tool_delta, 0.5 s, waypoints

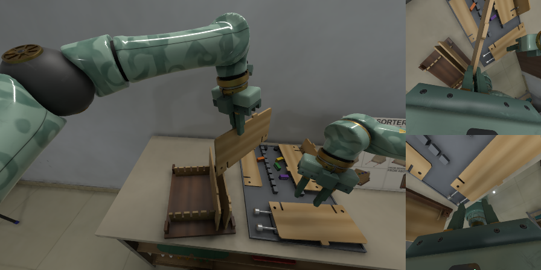R 305 401 205, -15 97 -21, 84 1 -54, 38. L 99 237 317, 24 97 -2, 63 -17 -76, 5. Base. Head 0 39. Camera 1340, 0 63 78, 100 0 0

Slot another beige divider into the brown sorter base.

R487583560492523452500 L482491484507495573495 B500500500
